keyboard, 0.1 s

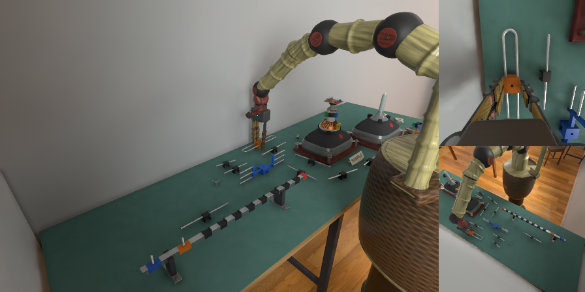R 181 628 1236, -1 100 1, 65 1 -76, 37. Base. Camera 1432, -2 47 88, 100 5 0

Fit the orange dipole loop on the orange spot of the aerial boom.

> a3 r18 s6 q1 x7
